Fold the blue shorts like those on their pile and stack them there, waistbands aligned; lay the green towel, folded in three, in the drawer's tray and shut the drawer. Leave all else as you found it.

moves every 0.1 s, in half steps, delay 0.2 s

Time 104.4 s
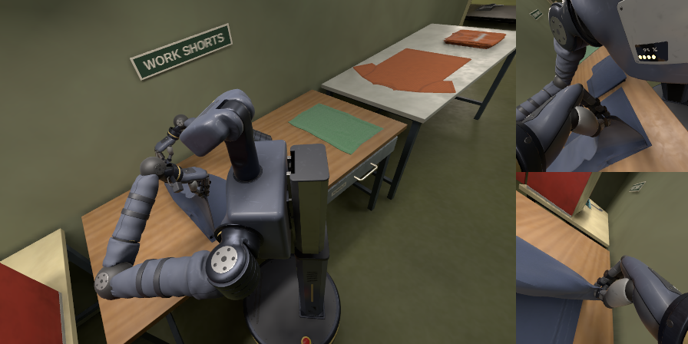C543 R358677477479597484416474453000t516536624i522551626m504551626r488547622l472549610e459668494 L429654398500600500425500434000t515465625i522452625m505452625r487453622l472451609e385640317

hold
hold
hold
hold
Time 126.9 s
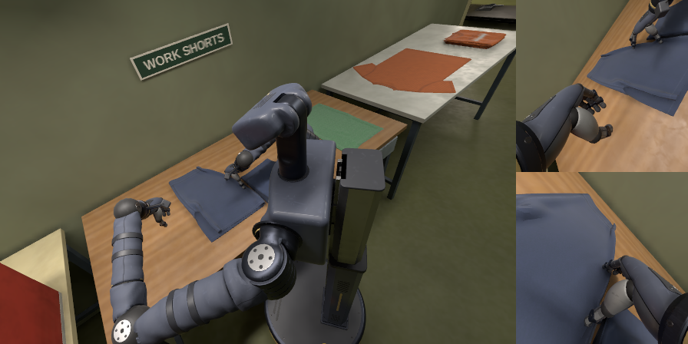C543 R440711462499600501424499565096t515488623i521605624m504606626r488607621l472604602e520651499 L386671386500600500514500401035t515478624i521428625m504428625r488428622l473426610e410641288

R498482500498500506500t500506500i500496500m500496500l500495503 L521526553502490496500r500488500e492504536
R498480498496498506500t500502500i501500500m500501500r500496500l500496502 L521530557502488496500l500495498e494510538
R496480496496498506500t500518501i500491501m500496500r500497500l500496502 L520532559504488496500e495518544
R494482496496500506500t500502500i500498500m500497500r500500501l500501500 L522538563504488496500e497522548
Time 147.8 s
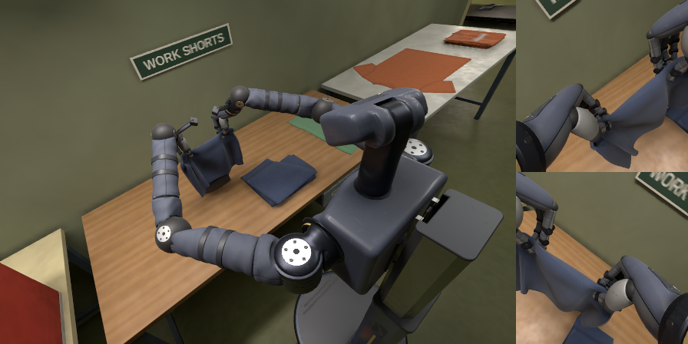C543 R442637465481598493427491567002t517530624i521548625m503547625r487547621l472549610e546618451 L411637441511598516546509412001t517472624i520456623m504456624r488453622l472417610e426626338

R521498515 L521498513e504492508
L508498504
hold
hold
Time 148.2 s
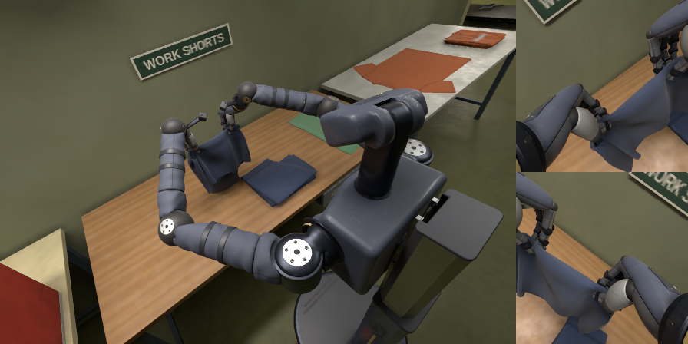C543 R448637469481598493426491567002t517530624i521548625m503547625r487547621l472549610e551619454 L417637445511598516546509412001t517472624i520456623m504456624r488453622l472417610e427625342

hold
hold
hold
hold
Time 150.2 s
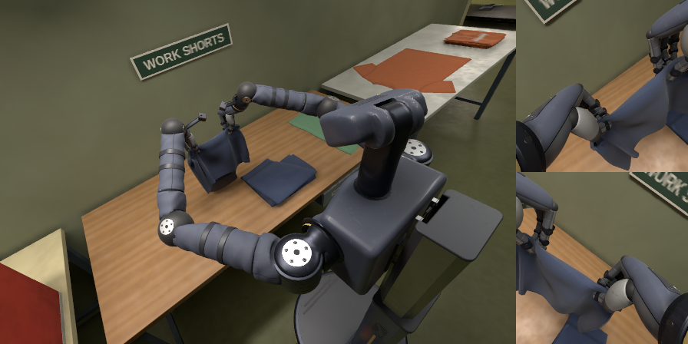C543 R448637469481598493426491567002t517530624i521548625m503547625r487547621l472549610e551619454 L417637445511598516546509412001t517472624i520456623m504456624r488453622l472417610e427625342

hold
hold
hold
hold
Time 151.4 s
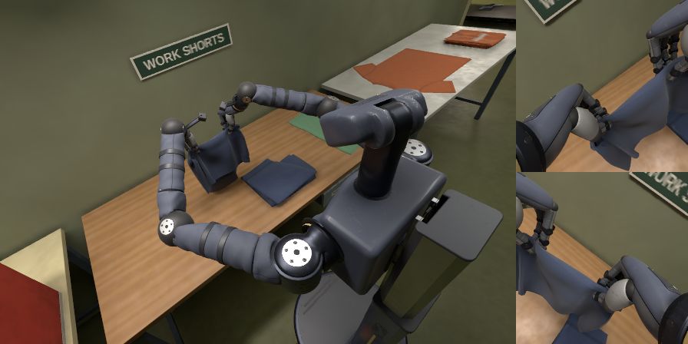C543 R448637469481598493426491567002t517530624i521548625m503547625r487547621l472549610e551619454 L417637445511598516546509412001t517472624i520456623m504456624r488453622l472417610e427625342

hold
hold
hold
hold
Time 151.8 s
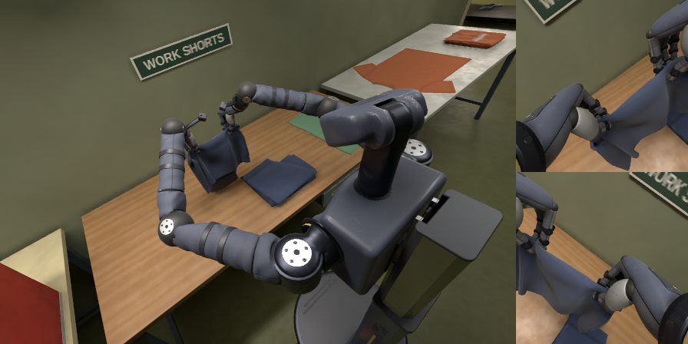C543 R448637469481598493426491567002t517530624i521548625m503547625r487547621l472549610e551619454 L417637445511598516546509412001t517472624i520456623m504456624r488453622l472417610e427625342

hold
R515498513502496498500 L515500513
R528500528502494496500 L528500528
R540502540502492496500 L540502538
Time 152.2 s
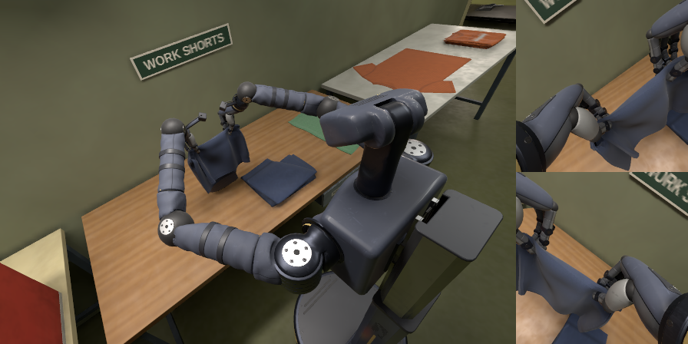C543 R448637469482598493426491567002t517530624i521548625m503547625r487547621l472549610e551619454 L417637445511598516547509412001t517472624i520456623m504456624r488453622l472417610e427625342

R545502545504492496500e539502518 L546502543
R549502547504490496500e543500521 L549504547
R551500549504490496500 L551502549
R553500553504488496500 L555502551
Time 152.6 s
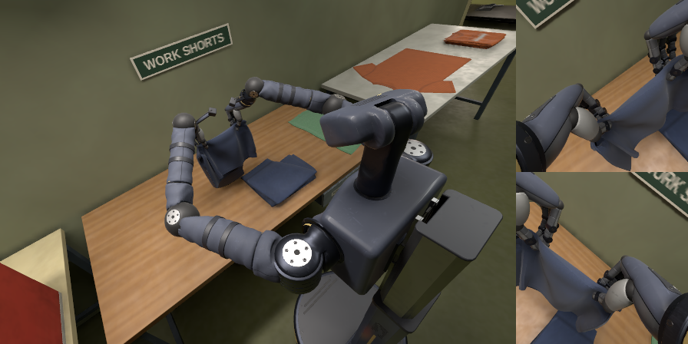C543 R457638478485599495422491562002t517530624i521548625m503547625r487547621l472549610e557620458 L426638453511598516546509412001t517472624i520456623m504456624r488453622l472417610e430625349

R555504555506488494500 L557506554
R557504558506490494500 L557504556
R557502556504490494500 L557504556
R555502553504488494500 L555504551e537488544
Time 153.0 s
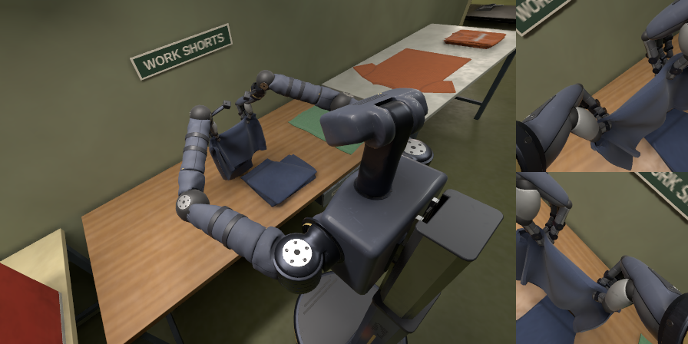C543 R468639489489599498417492555002t517531624i521548625m503547625r487547621l472549610e566622461 L437639465511598516546509412001t517472624i520456623m504456624r488453622l472417610e436624359

R553502551504488494500 L553504549
R549502549504490496500 L549502547
R545500545504492496500e526494506 L543502545
R540502538504492496500 L538502538
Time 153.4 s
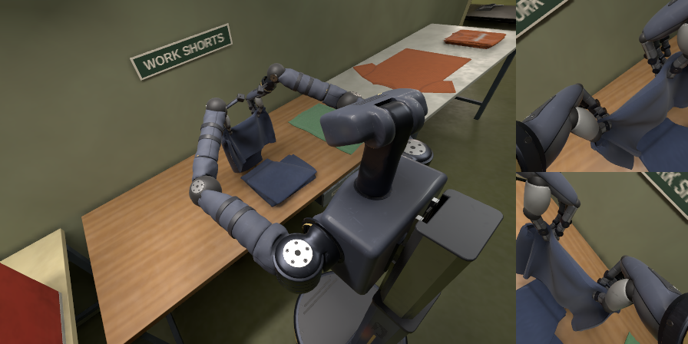C543 R479639500492600500412493548002t518531624i521549625m503547625r487547621l472549610e573623464 L449640476511598516546509412001t517472624i520456623m504456624r488453622l472417610e444622370

R534500532504494496500 L532502530
R519500517 L519502515
R506498506
hold
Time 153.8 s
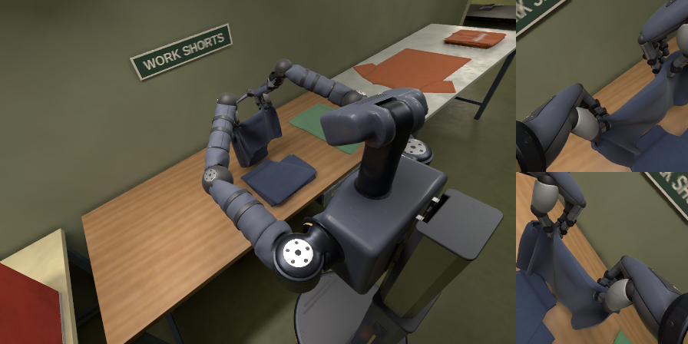C543 R487640508494600502410494543002t518531624i521549625m503547625r487547621l472549610e578623464 L457641484511598516546509412001t517472624i520456623m504456624r488453622l472417610e453620377

hold
L498498498
hold
hold
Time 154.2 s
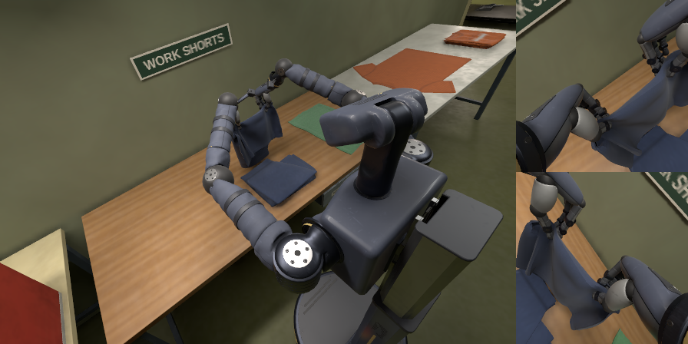C543 R487640509494600502410494543002t518531624i521549625m503547625r487547621l472549610e578622464 L457641484511598516547509412001t517472624i520456623m504456624r488453622l472417610e453621378

hold
hold
hold
hold
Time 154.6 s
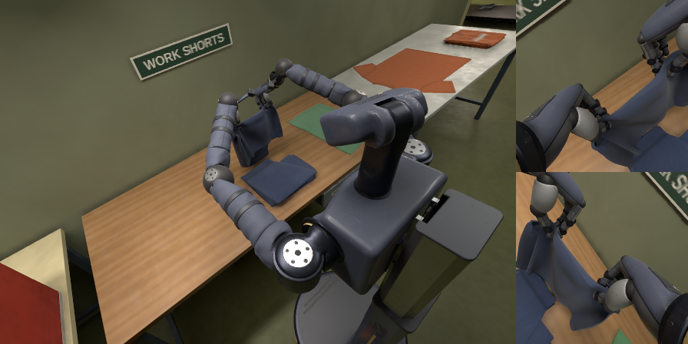C543 R487640509494600502410494543002t518531624i521549625m503547625r487547621l472549610e578622464 L457641484511598516546509412001t517472624i520456623m504456624r488453622l472417610e453621378

hold
hold
hold
hold
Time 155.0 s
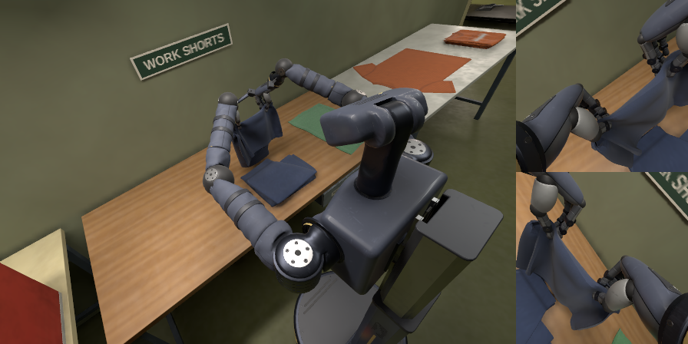C543 R487640509494600502410494543002t518531624i521549625m503547625r487547621l472549610e578622464 L457641484511598516546509412001t517472624i520456623m504456624r488453622l472417610e453621378

hold
hold
hold
R502510498502500500500 L502510498
R504522496 L504520496502500500500
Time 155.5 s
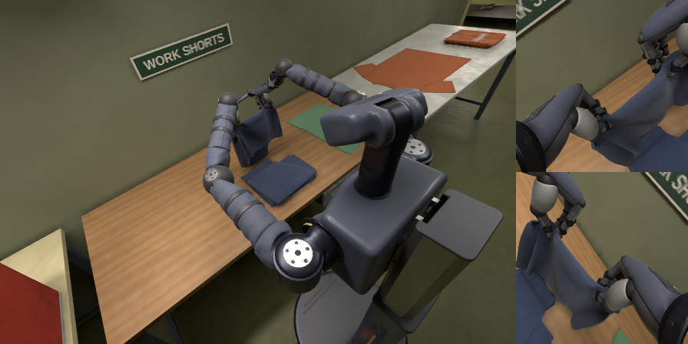C543 R487640509494600502410494543002t518531624i521549625m503547625r487547621l472549610e578622464 L457641484511598516546509412001t517472624i520456623m504456624r488453622l472417610e453621378

R504530494502500500500 L504528494
R504532492502498502500 L506530492502500502500
R507534490 L509534490502500502500
R509534490502500502500 L511534489504500502500
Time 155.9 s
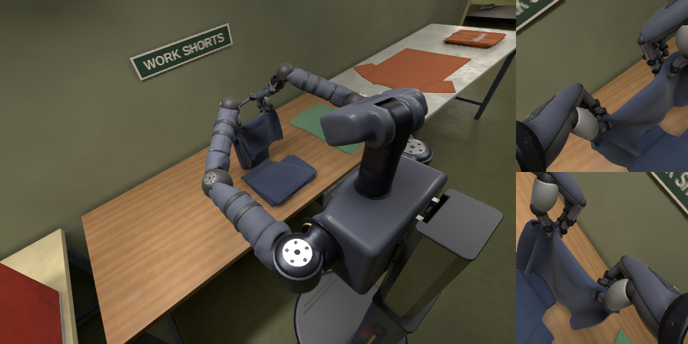C543 R488645508494600503410493543002t518531624i521549625m503547625r487547621l472549610e580625465 L458646483511598517547510412001t517472624i520456623m504456624r488453622l472417610e452623377

R509534487504500502500 L511536487
R511536485504500502500 L511534485502500502500e483518483
R515536481504500502500e534520502 L515534481504500504500
R517534479506500504500e542520501 L517534477506500504500
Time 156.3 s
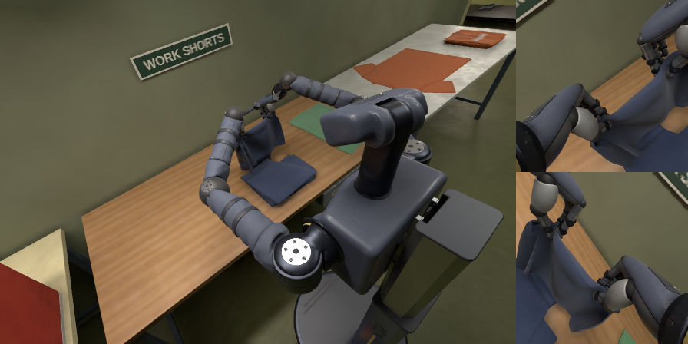C543 R490653506492600506410491542002t518531624i521549625m503547625r487547621l472549610e585630466 L460654481509598519547513412001t517472624i520456623m504456624r488453622l472417610e448629374

R520534473506500504500e546520499 L522534473506500504500
R524536469504500502500e542518499 L522536471504500504500
R524534469504500502500 L522534471504502502500
R524534469506500504500 L524534469504502502500
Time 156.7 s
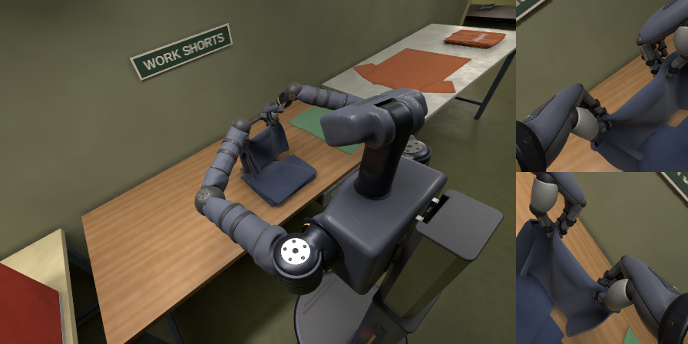C543 R493660501489599509410487542002t518531624i521549625m503548625r487547621l472549610e594635466 L463661476506597523546518413001t517472624i521456623m504456624r488453622l472417610e444633370

R524534469506500504500 L524532469504500504500
R524534471504500504500 L524534471504500504500
R522534473504500504500 L522534473506500504500
R522534473506500504500 L520534473506500504500
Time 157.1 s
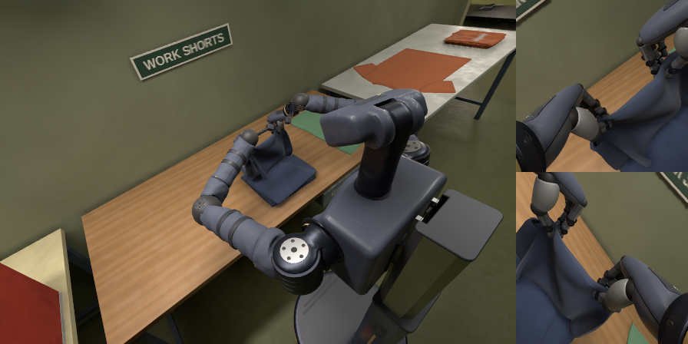C543 R498668495487598513411482542002t518531624i521549625m503548625r487547621l472549610e603639465 L468668470504596526545522413001t517472624i521456623m504456624r488453622l472417610e441639365

R520532473506500504500 L520530473504500504500
R520530473504500502500 L520530473504500504500
R520528475504500502500 L520530475504500504500
R519528477504500504500 L517528477504500502500e495516486
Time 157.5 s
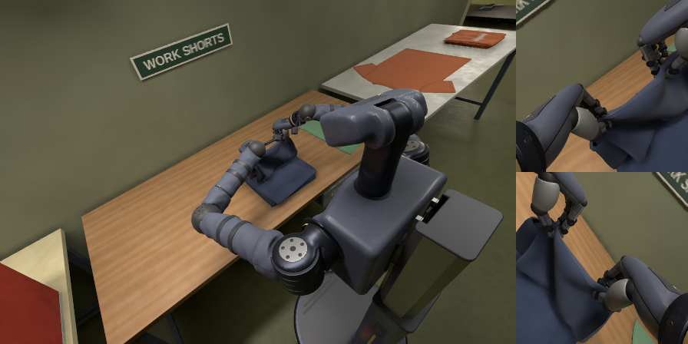C543 R502675489483597517412478541002t518531624i521549625m503548626r487547621l472549610e611643463 L472675465501595530544527414001t517472624i521456624m504456624r488453622l472417610e439644361

R517526479504500504500 L515524477504500502500e497516488
R515522479504500502500 L515522479504500502500e497512490
R515520481504500502500 L515520481504500502500e498514492
R513518485 L513516485
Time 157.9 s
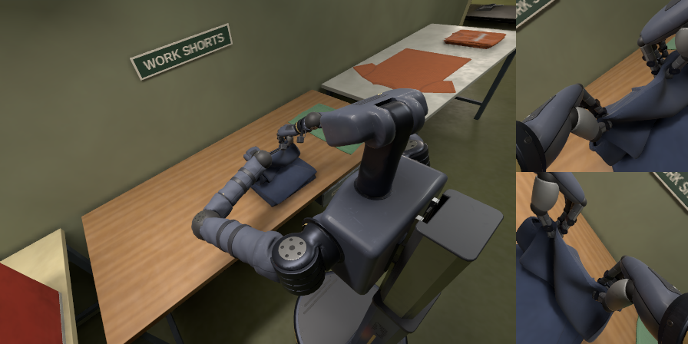C543 R506680484481596520412474540002t518532623i521549625m503548626r487547621l472549610e616645461 L476681460498594533544530415001t517472624i521456624m504456624r488453622l472417610e438649359

R509510490502500500500 L507510490502500502500
hold
hold
hold
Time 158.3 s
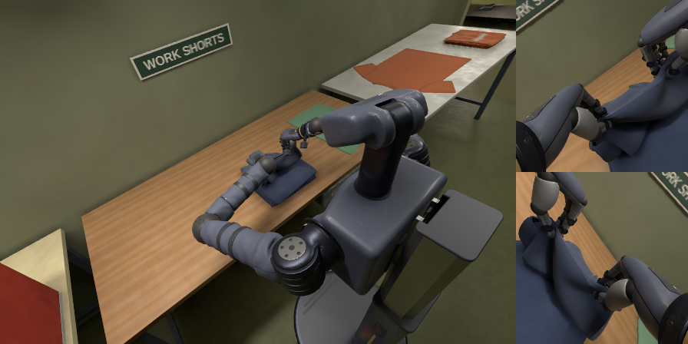C543 R508683482480596522412473540002t518532623i521549625m503548626r487547621l472549610e620647459 L478684458497594535543533416001t517472624i521455624m504456624r488453622l472417610e438651357

R504506494500500502500 L504506494
R509514489500502504500 L511514487502500502500
R513518483502502506500 L515520483
R515520481502504506500 L517520481504500504500
R517524479500504506500 L517522479504500504500
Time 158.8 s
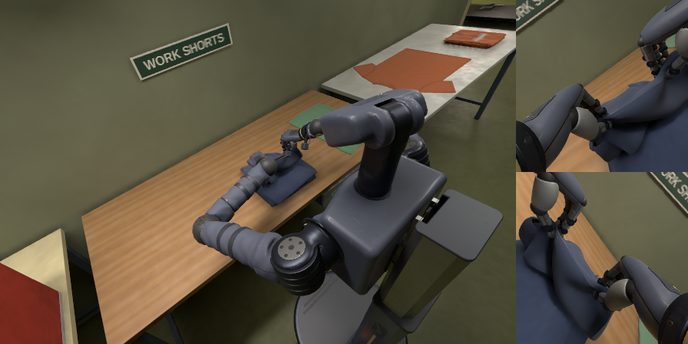C543 R509685481479595522413472540002t518532623i521549625m503548626r487547621l472549610e621648458 L479685456497593535543533416001t517472624i521455624m504456624r488453622l472417610e438652357

R517524477500504506500i496474486 L520526475504500504500
R520524475502504508500 L520524475504500504500
R522524475502504508500 L522524473504500504500
R522524473500504508500 L522524473504500504500e504518492
